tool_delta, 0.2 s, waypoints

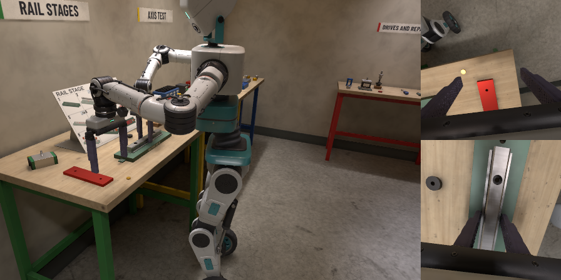R -289 551 1309, 0 100 0, 93 0 -36, 44. L -324 468 902, 0 100 0, -43 0 -90, 128. Base. Camera 588, 2 38 92, 100 -5 0

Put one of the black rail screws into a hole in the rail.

R500500487 L500500500 B500500500
